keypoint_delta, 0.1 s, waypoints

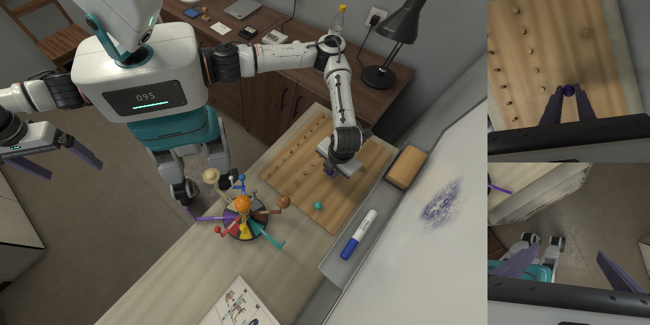R -493 510 262, 0 100 0, -98 0 -19, 128. L 277 721 337, 16 98 12, 63 -1 -78, 25. Base. Camera 785, -4 88 47, 100 5 0

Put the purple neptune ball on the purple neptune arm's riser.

R500500500 L453466485483500521514499482
